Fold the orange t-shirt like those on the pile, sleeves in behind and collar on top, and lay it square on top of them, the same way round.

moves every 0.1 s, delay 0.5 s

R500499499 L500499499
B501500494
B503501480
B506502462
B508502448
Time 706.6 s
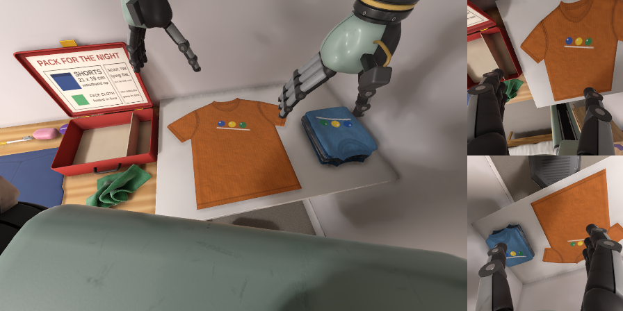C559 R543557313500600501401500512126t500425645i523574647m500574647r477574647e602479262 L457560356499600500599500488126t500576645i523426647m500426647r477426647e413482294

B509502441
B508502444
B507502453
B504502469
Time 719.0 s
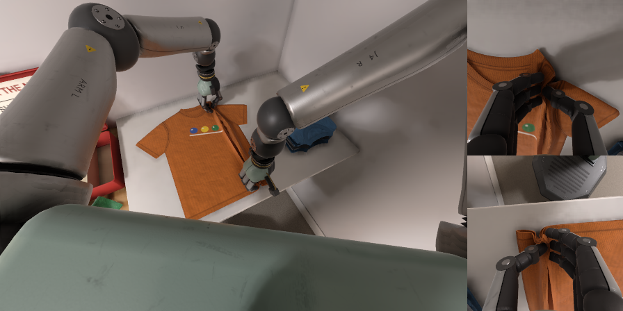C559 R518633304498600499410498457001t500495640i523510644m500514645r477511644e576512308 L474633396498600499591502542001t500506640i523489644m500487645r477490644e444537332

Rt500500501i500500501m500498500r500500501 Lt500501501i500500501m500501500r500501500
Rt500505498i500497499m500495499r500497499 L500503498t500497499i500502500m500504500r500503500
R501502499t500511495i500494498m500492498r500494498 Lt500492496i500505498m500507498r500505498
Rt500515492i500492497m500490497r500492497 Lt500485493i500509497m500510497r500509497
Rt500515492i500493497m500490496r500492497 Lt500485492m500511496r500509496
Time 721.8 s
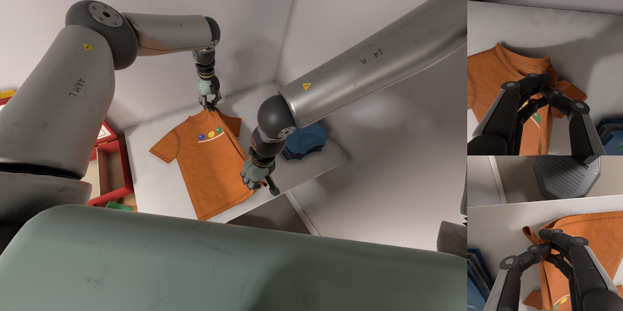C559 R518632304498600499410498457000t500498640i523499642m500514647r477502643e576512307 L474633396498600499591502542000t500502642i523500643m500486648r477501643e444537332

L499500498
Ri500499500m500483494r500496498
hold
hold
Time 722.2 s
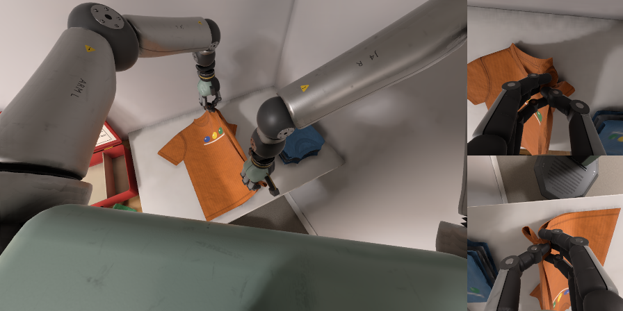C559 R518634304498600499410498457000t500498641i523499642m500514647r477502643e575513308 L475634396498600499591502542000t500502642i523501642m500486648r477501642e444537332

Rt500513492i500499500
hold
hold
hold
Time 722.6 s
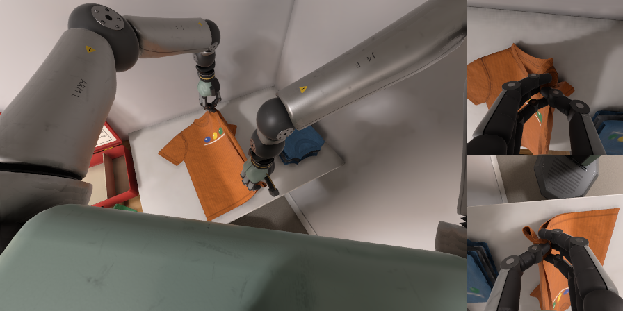C559 R518634304498600499410498457000t500499641i523499642m500514648r477501643e575512308 L474634396498600499591502542000t500502642i523501642m500486648r477502642e444537332

Rm500482493
hold
R500498498 L500497498
R500495498 L499494498
R499490498 L498489497500499500500
R498486497500499500500 L496484496
R498481497 L495480495501499500500
R499477497501499500500 L494476494501498500500
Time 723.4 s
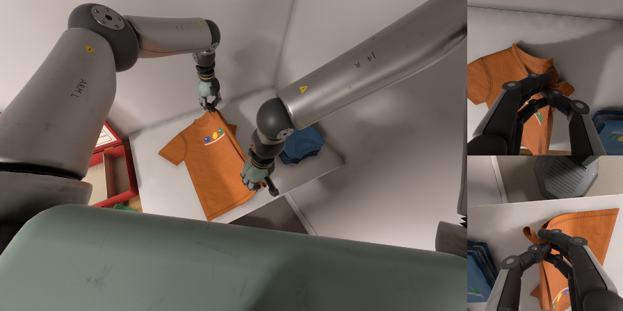C559 R518634304498600499410498457000t500498641i523498642m500514648r477501643e575512308 L474634396498600499591502542000t500502642i523501642m500486648r477502642e444537332

R500474497501498499500 L492473493500498499500
R500472497500497499500 L492472493500497499500
R502472499500497499500e507480485 L492471493500497499500
R504472500500497499500 L493471493501497499500
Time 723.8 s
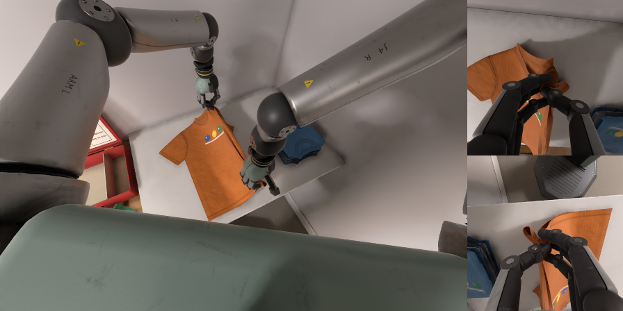C559 R517628303498600499410498456000t500498641i523498642m500514648r477501643e576508305 L473628395498600499590502544000t500502642i523501642m500486648r477502642e440532331

R506473500500496499500 L494473493501496499500
R508474501501495499500 L494474493500495499500
R510475503501495499500 L494474493500495499500
R512475504501494498500 L494474492501494499500
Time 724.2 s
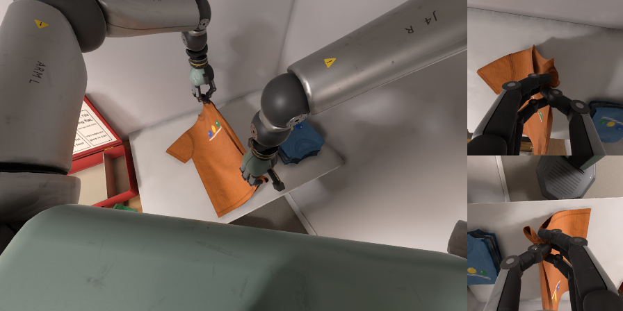C559 R517616303500600500412500453000t500498641i523498642m500514648r477501643e579500300 L469616393500600500588500547000t500502642i523501642m500486648r477502642e434524329

R513475505501493497500e509485482 L494475491502493498500e488483491
R514476506502493498500e509485481 L493475490502493498500e488482489
R515476507502492498500 L492475489501492498500e486486490
R516477507502492497500 L493476489502491497500e485488490
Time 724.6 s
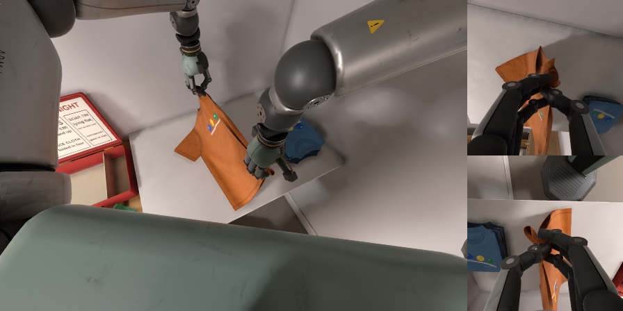C559 R520605304501600501415501447000t500498641i523498642m500514648r477501643e584493292 L467605390502600501585498553000t500502642i523501642m500486648r477502642e428518326

R516478509502492497500 L493477490502491498500e486487488
R516479509502491497500 L493478489502491498500e487486487
R517479510502491497500 L494478488502491498500
R516479510502491498500 L494479487502492498500
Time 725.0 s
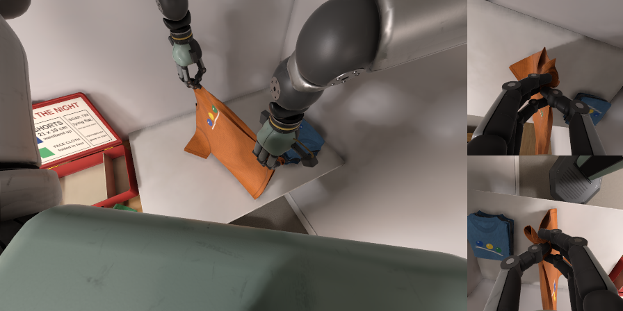C559 R527594307504600504422505438000t500499641i523498642m500514648r477501643e589487284 L464594386504600504578494562000t500502642i523501642m500486648r477502642e420511321

R516479511503491498500 L495479487502491498500
R515481510503491498500 L496480487502491498500e488488486
R514482511503492498500 L496481486503492498500e489487484
R515482512503492498500 L496481486503491498500e488491486
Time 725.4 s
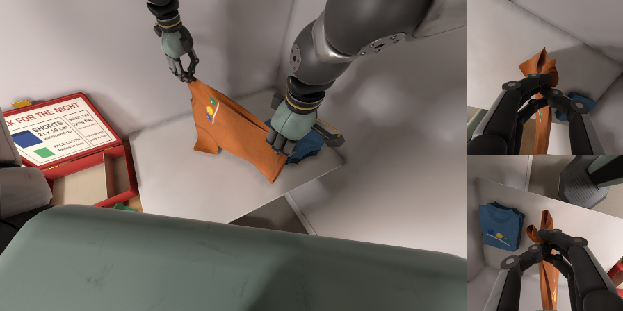C559 R535584313508599508433511427000t500499641i523498642m500514648r477501643e592483276 L460584382507599509567489573000t500502642i523502642m500486648r477502642e413505315

R514482512503491498500 L496482486503491498500
R514482513503491498500e509503496 L497482486503491498500
R515483513503491498500e510506499 L498483485503491498500e492489485
R514484514504490498500 L499483485503491499500e495486484
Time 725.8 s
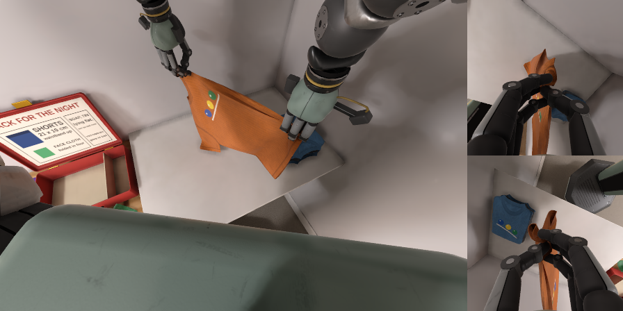C559 R540576318509599513442516420000t500499641i523498642m500514648r477501643e596480270 L459576377509599513558484580000t500502642i523502642m500486648r477502642e406500308

R514484515504490498500 L499483483503490499500e494491486
R514484515504490498500 L500483483503490498500
R513484515504490498500 L500484483503490498500
R512485517504490499500 L501485483503490499500e496492489
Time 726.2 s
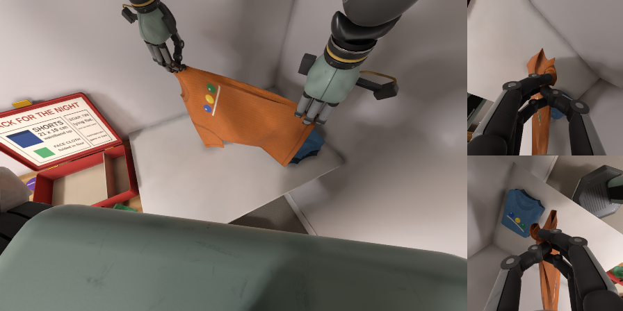C559 R547569324510598518454520414000t500499641i523498642m500514648r477501643e600481267 L457569371510598519546478586000t500501642i523502642m500486648r477502642e400497302

R512487517504491499500 L502486484503490499500e499488486
R512488516504491499500 L503487484503491499500e501488486
R510489514503492499500 L503489485503492500500
R508491511503493499500 L503491487503493500500
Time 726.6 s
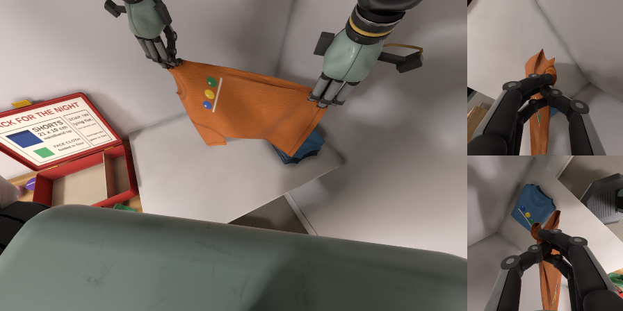C559 R553562331509596525469527409000t500499641i523498642m500514648r477501643e602481263 L457562365509596525531473591000t500501641i523502642m500486648r477502642e396494296

R505494508503495500500 L502494491502494500500
R503495506502496500500 L501495493501496500500
R502497504e503504504 L501496495501498500500
hold
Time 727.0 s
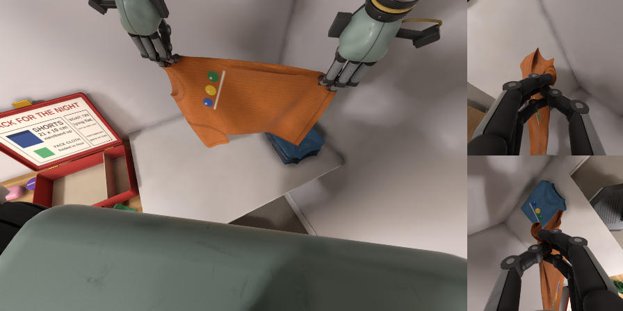C559 R557556339506595531482532407000t500499641i523498642m500514648r477501643e604481262 L458556359506595531518468593000t500501641i523502642m500486648r477502642e395490290

hold
hold
R500499498
hold
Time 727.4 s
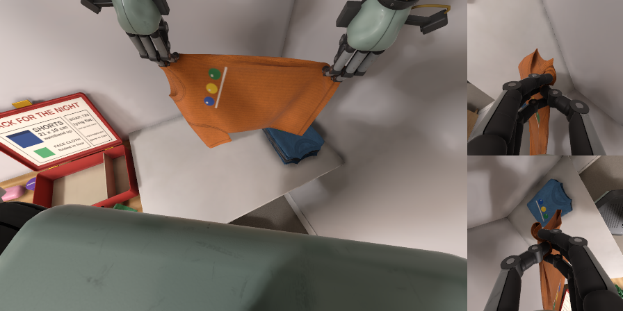C559 R559554343505594534488534407000t500499641i523498642m500514648r477501643e606482262 L459554356504594534512466593000t500501641i523502642m500486648r477502642e395489288

R500499498
hold
R500499498
hold
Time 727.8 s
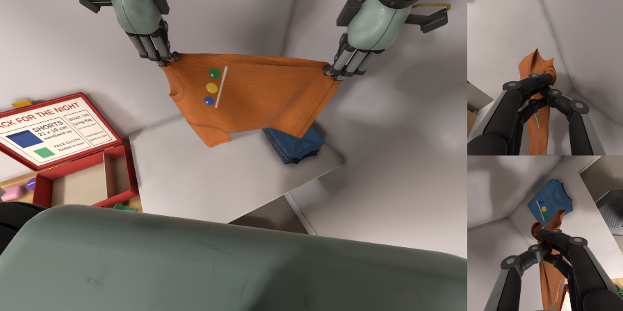C559 R559554343505594534488534407000t500499641i523498642m500514648r477501643e606482262 L459554356504594534512466593000t500501641i523502642m500486648r477502642e395488288

hold
hold
hold
B500500501
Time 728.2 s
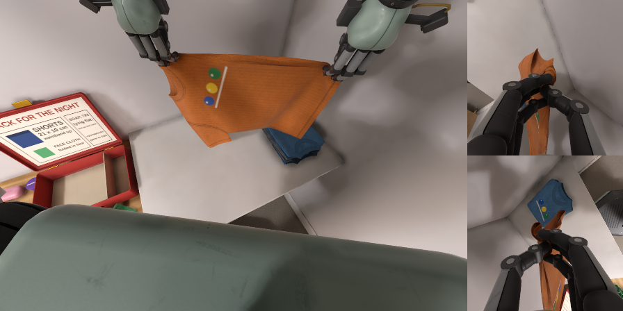C559 R559554343505594534488534407000t500499641i523498642m500514648r477501643e606482262 L459554356504594534512466593000t500501641i523502642m500486648r477502642e395488288

B499498507
B498493519
B497488534
B497485546
R502499498 B496481557
B495478565
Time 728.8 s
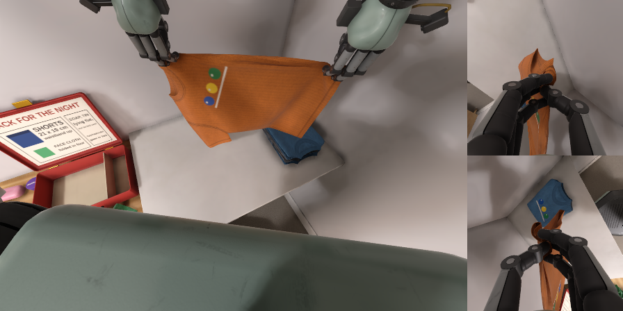C559 R559554342505594534488534407000t500499641i523498642m500514648r477501643e606482262 L459554356504594534512466593000t500501641i523502642m500486648r477502642e395488288

B495477570
Ri500499500 Lm500519493 B495477572
B495476573
B495477569
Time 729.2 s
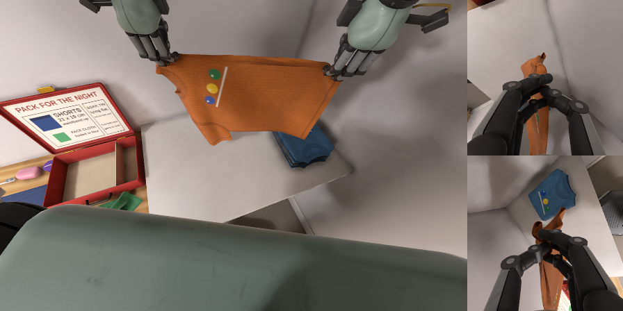C559 R559554342505594534488534407000t500499641i523498642m500514648r477500643e606482262 L459554356504594534512466593000t500501641i523502642m500486648r477502642e395488288

B495479563
Rt500513493r500497499 Lr500503499 B496482554
B497485545
B498490532
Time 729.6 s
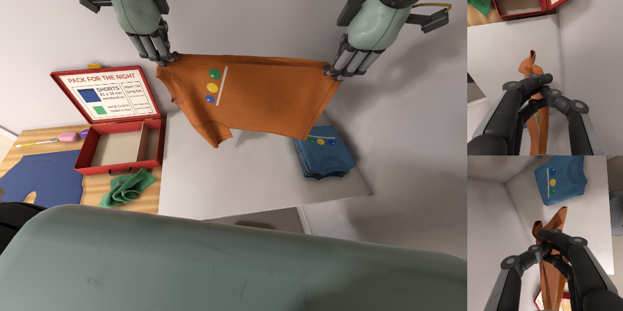C559 R559554343505594534488534407000t500499641i523498642m500514648r477500643e606482262 L459554356504594534512466593000t500501641i523502642m500486648r477502642e395489288

Rm500481493r500496499 Li500501500 B498494519
Rt500513492i500499500r500496498 Lt500486492
hold
hold
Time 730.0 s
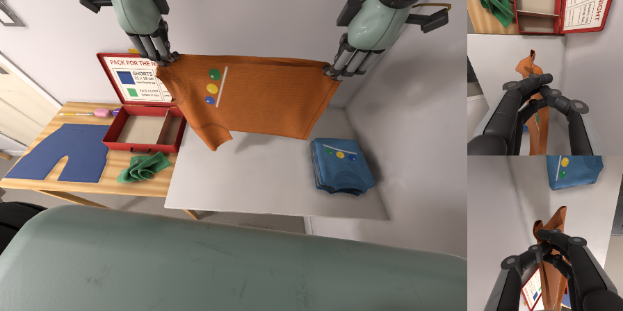C559 R559554343505594534488534407000t500500641i523497642m500515648r477500643e606482262 L459554356504594534512466593000t500500641i523502642m500486648r477502642e395489288

Rt500514492m500480492 Lm500520492
hold
hold
Rr500496498
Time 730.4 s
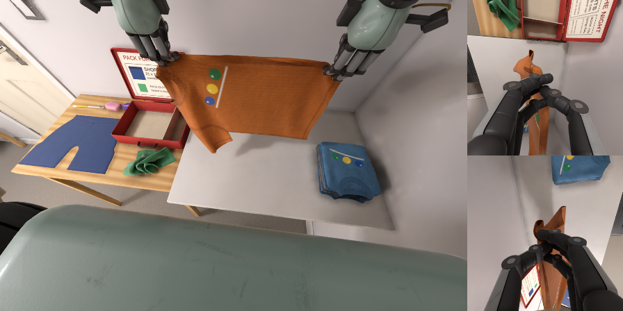C559 R559554343505594534488534407000t500500641i523497642m500515648r477499643e606482262 L459554356504594534512466593000t500500641i523503642m500485649r477503642e395489288

hold
Ri500499499
hold
hold
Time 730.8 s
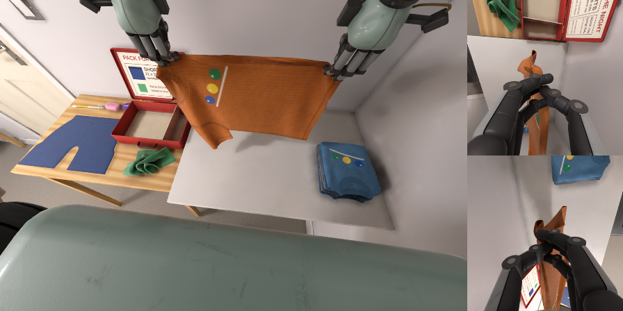C559 R559554343505594534488534407000t500500641i523496642m500515648r477499643e606482262 L459554356504594534512466593000t500500641i523503642m500485649r477503642e395488288

hold
hold
hold
hold
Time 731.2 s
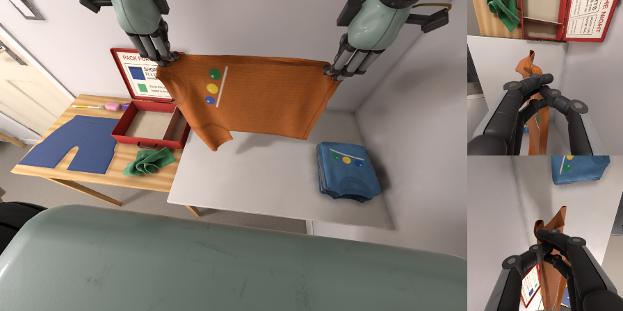C559 R559554343505594534488534407000t500500641i523496641m500515648r477499643e606482262 L459554356504594534512466593000t500500641i523503642m500485649r477503642e395488288

hold
hold
hold
hold
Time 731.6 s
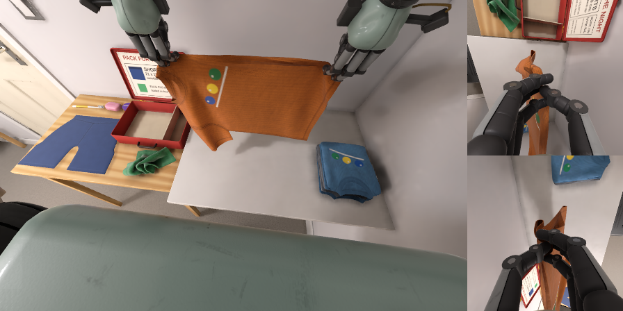C559 R559554343505594534488534407000t500500641i523496641m500515648r477499643e606482262 L459554356504594534512466593000t500500641i523503642m500485649r477503642e395488288

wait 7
R501499502 L501499502
R501499506501499500500 L501499505501500500500
R502499511502499500500 L502499510
R503498515502500500500 L503498514502500499500
R504498520503500500500 L504498519503500499500
R504498524503500500500 L504498523503500500500
R505498527504500499500 L504498526504499500500
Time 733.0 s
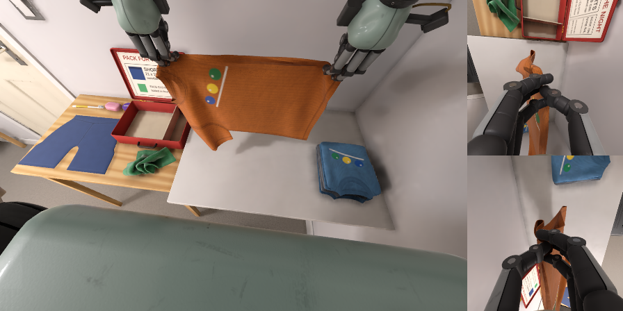C559 R559554344505594534488534407000t500500641i523496641m500515648r477499643e606483263 L459554357504594534512465593000t500500641i523503642m500485649r477503642e396488289

R505499529504500499500 L505498528504499499500
R505499529504500500500e495508518 L505498529504500499500e513500511
R505499529504500500500e496510519 L505498529504500499500
R506499529504500499500 L505498528504500499500
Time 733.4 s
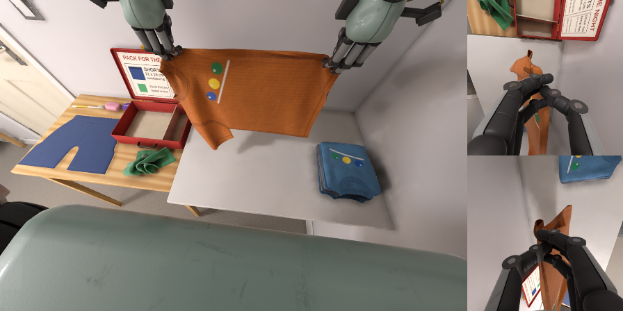C559 R560554352504593537489537408000t500500641i523496641m500515648r477499643e604483266 L460554364505593537512462592000t500500641i523503642m500485649r477503642e399489292

R506498529504500499500 L505499528504500500500
R504499529504500500500 L504499529504500500500
R504499529504500500500 L504500530504499499500
R505500529504500499500 L505500529504500499500
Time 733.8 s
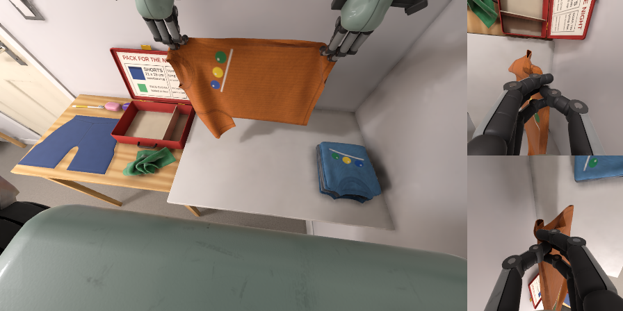C559 R563553365505591542489542410000t500500641i523496641m500515648r477499643e602486273 L462553377505591542511458590000t500500641i523503642m500485649r477503642e405489297

R505500529504500499500 L505500529504500500500
R505501529504500500500e493514521 L505500529504500500500
R506501529504500500500e492515521 L505501529503500499500
R506502529504500500500 L505501529503500499500
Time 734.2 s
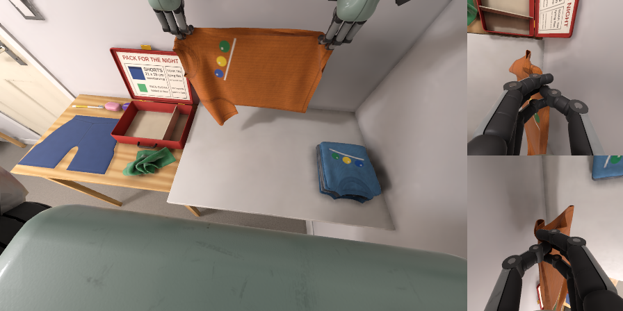C559 R565553379505588546489547412000t500500641i523496641m500515648r477499643e598489280 L464553391506588547511453588000t500500641i523503642m500485649r477503642e411491302

R504501528504500499500 L504502529504500500500e517514517
R503501526503500499500 L503502527504500500500e517515517
R504501525503500500500 L503502524503499499500
R503501521503500500500e490517518 L503501520
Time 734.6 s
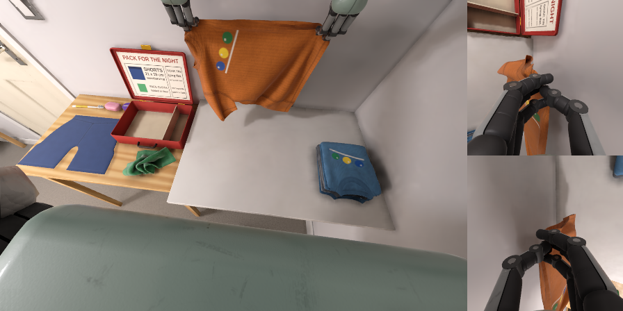C559 R567554394506586551490552415000t500500641i523496641m500515648r477498643e594493288 L467554406506586551510448585000t500500641i523503642m500485649r477503642e418493308

R503501516 L503501516502500500500
R503501510502500500500 L502500511
R502500506 L501500507502500500500
R501501500 L500502501
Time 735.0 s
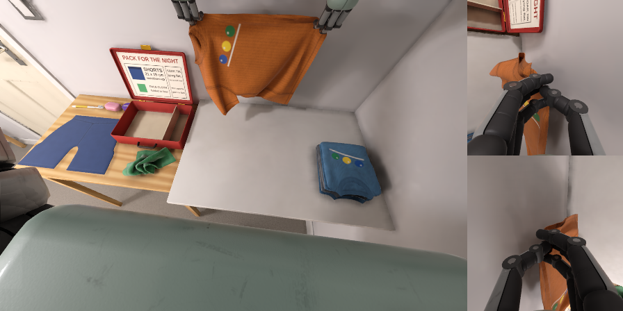C559 R569555405507584554490555417000t500500641i523496641m500515648r477498643e588497294 L469555417506583555510445583000t500500641i523503642m500485649r477503642e425498314

R499504496 L499504496
R499508493 L499507492
R499512491 L499511490
R499515488 L499515488
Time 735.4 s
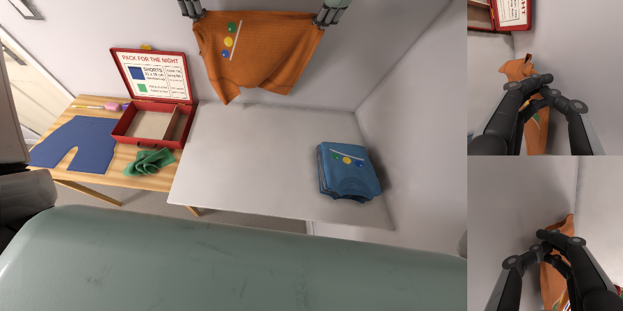C559 R570556412506582557490557418000t500500641i523496641m500515648r477498643e586501298 L470556424507582556510443582000t500500641i523503642m500485649r477503642e429500316

R499518485 L498517486
R499519483 L498518483
R498519481 L498519481
R497519480 L498519480
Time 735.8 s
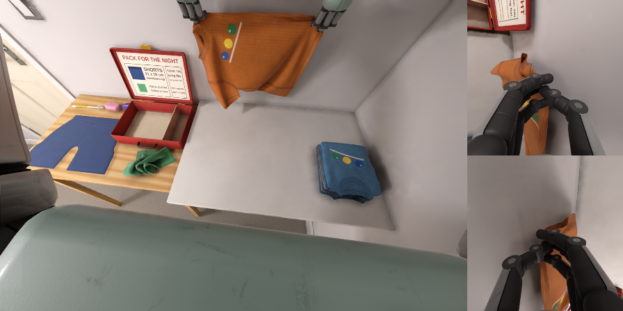C559 R570559411507582557490557419000t500500641i523496641m500515648r477498643e589502297 L470559423507582557510443581000t500500641i523503642m500485649r477503642e426501316

R497519479 L497518479
R498518479499500500500 L497517479
R498518479 L498517479499500500500
R498517478 L498517479
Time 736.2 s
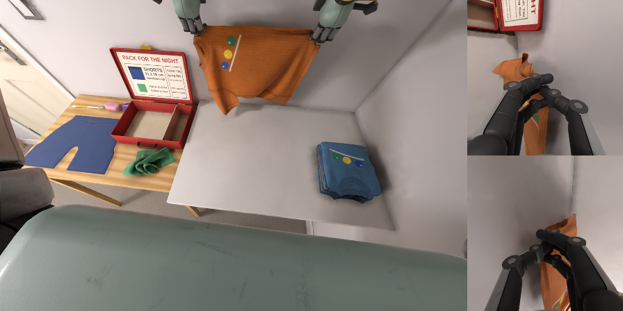C559 R569568404507582557490558419000t500500641i523496641m500515648r477498643e596504294 L469568416506582557510443581000t500500641i523503642m500485649r477503642e418503315

R498517478499500500500 L497517478e490503497
R497516477 L497517477499500500500
R497517477499500500500 L497516477
R498517478499500500500e507503497 L497517478499500500500
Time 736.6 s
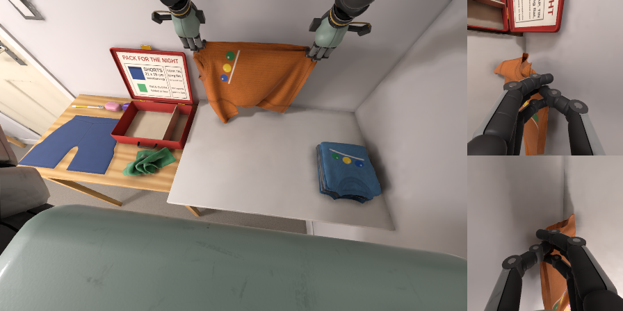C559 R568576396507582557490557419000t500500641i523496641m500515648r477498643e603505292 L468576408507582557510443582000t500500641i523503642m500485649r477503642e411505314

R498517478e506502497 L497517478
R497516478499500500500 L497517478499500500500
R498517477r500497499 L498517478499500500500
R498518478499500500500 L498517478499500500500
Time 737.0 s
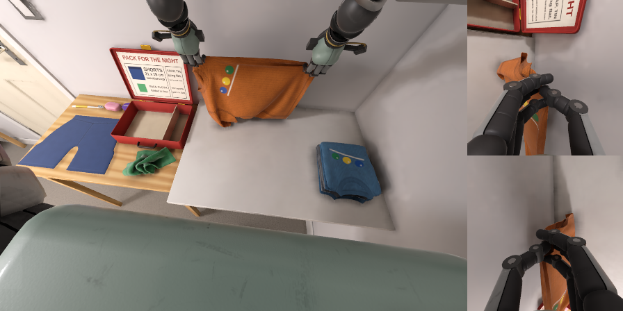C559 R567583387507583556490556418000t500500641i523496641m500515648r477498643e608507289 L467583400507583556510444582000t500500641i523503642m500485649r477503642e406506312

R498518479 L497517478499500500500
R497517479499500500500 L497517479499500500500e491515502
R497517478 L497518479499500500500e492516503
R497518478498500500500 L497518479498500500500e494512502
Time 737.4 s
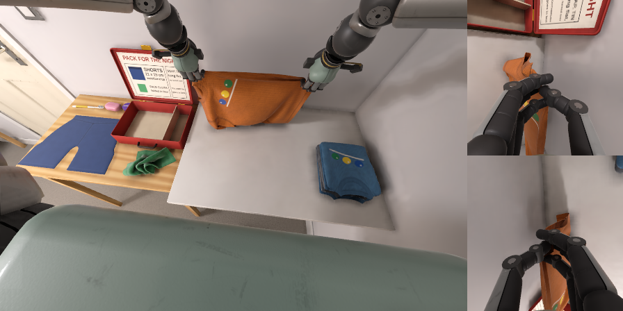C559 R566591378507583555490555417000t500500641i523496641m500515648r477498643e611509287 L466592391507583555510445583000t500500641i523503642m500485649r477503642e401509311

R498518479 L498517479
R498518479499500501500 L498517479499500500500
R498517479499500501500 L497518479
R498517478498500500500e501505502 L497518479498500501500
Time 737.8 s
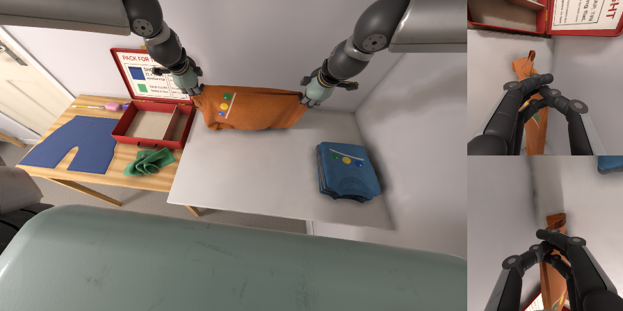C559 R565599370507584554490554417000t500500641i523496641m500515648r477498643e614512287 L464599382507584554510446583000t500500641i523503642m500485649r477503642e397514311

R498518478 L498518479
R497518479499500500500e505513503 L498518479498500500500
R498518479498500500500e507519503 L497518479
R498517480 L497517479499499500500
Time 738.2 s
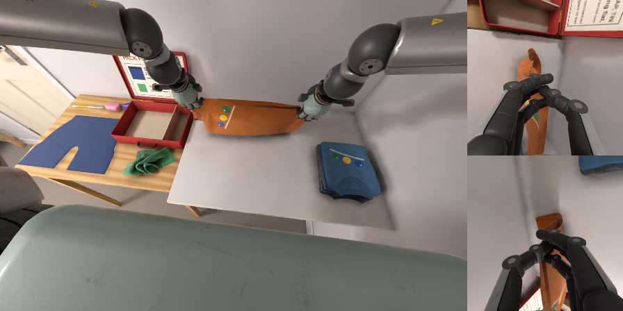C559 R564609360506585552489552415000t500500641i523496641m500515648r477498643e616515286 L463609372507585552510447584000t500500641i523503642m500485649r477503642e394517311

R498517480499500500500 L498517479
R498518479 L498518480498500500500e496518504
R498518479498500500500 L497518480
R497518479e505516503 L497518480499500500500
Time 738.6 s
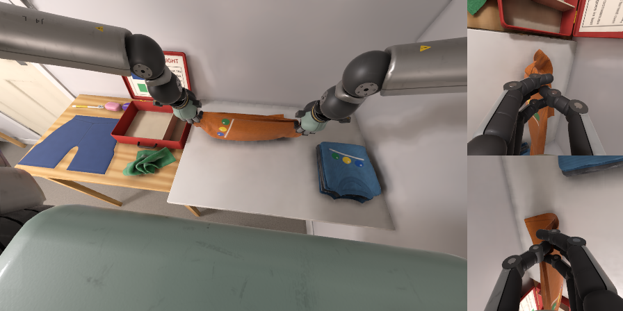C559 R563616352506586550489551414000t500500641i523496641m500515648r477498643e618520287 L462616364506586550511450586000t500500641i523503642m500485649r477503642e393520312

R497518480499500500500e506523503 L498518480499500500500
R498519479499500500500 L498519479498500500500e499519504
R498519480499500500500 L498519480e496523503
R497518480499500500500 L497518481499500500500e498520503
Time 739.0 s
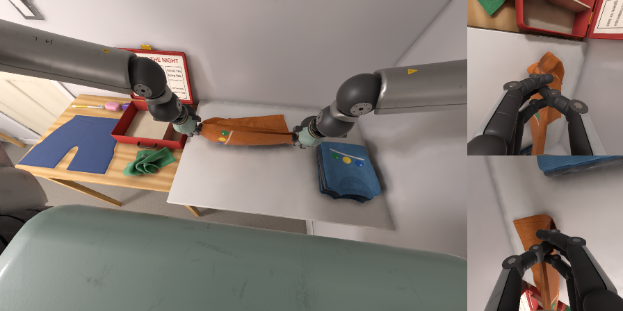C559 R562624343506587549489549413000t500500641i523496641m500515648r477498643e619524289 L461624355506588548510452587000t500500641i523503642m500485649r477503642e392526314

R497519479498500501500 L497518480
R498519480e504520500 L498519479499500500500
R499519480499500500500m500479492e504526500 L498519480498500500500e499519503
R499518480498500500500e502522501 L498518481e496522500
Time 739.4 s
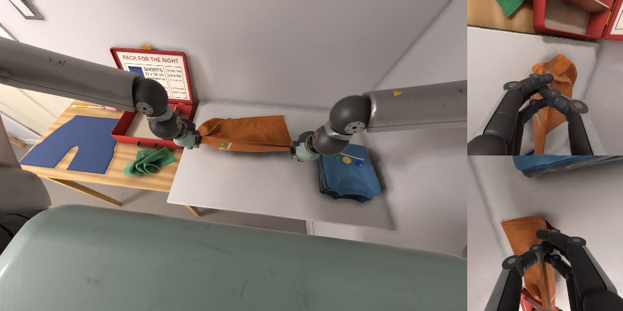C559 R560634333506588547489547412000t500500641i523496641m500515648r477498643e619532291 L460634346506588546510453588000t500500641i523503642m500485649r477503642e391534315

R498518480498500500500e499516503 L498518481498500500500e498520501
R497517481498500500500e499515502 L497518481e500516502
R497515483e502521500 L498516483498500501500e502515503
R499514485499500500500e504524497 L499514485e502513502
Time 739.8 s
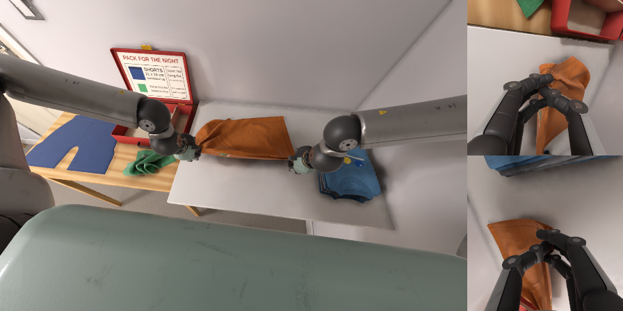C559 R560642326505589545489545411000t500500641i523496641m500515649r477498643e620540292 L459642338506589545511455589000t500500641i523503642m500485649r477503642e391541316

R500511488499500500500 L499511488499500500500
R500507491499500500500 L499507491
R499504494 L499504494499500500500e496508498
R499502496
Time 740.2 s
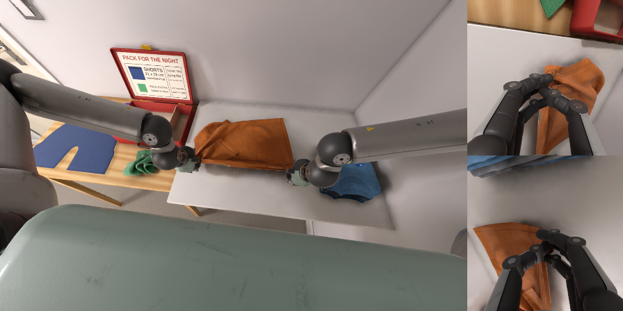C559 R559650318505591542489543410000t500500641i523496641m500515649r477498643e620548293 L458650330505590542511457590000t500500641i523503642m500485649r477503642e391549316

hold
hold
hold
hold
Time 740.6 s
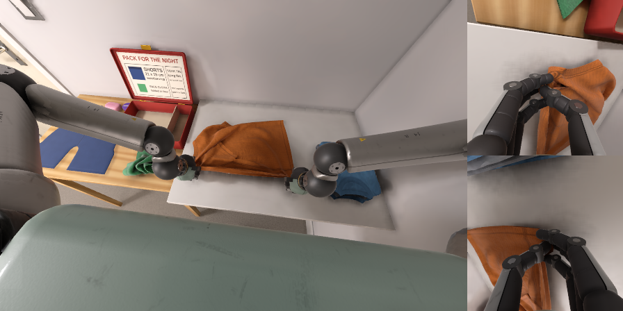C559 R558654314505591541489541410000t500500641i523496641m500515649r477498643e620553292 L458654326505591541511459590000t500500641i523503642m500485649r477503642e390553316

hold
R499500500
hold
R500499500 L500500499
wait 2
R500499498498499500500 L500498499
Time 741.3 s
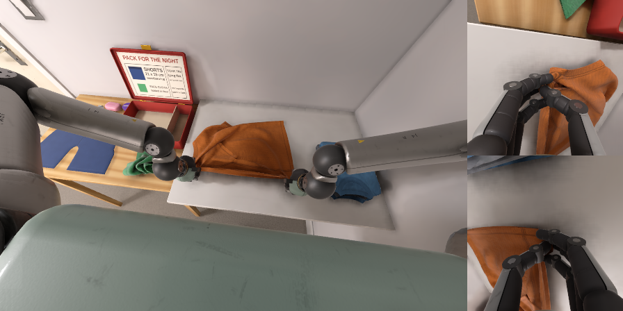C559 R558655313505591541489541410000t500500641i523496641m500515649r477498643e620553292 L458655325505591540511459591000t500500641i523503642m500485649r477503642e390553316

R500498498497499500500t500508495i500503502m500482494r500501500 L500497498499499500500t500492495i500498502m500517494r500499501
R500497498498500501500t500496501i500510504m500490496r500508502 L500497498498499500500t500504501i500490504m500509497r500491504
R500498498498501501500t500491503i500512505m500492497r500510503 L499498498498500500500t500509503i500489504m500507497r500490504
R499498498498500500500t500486504i500513504m500497498r500513504 L499498498498500500500t500514504i500488504m500503498r500487504
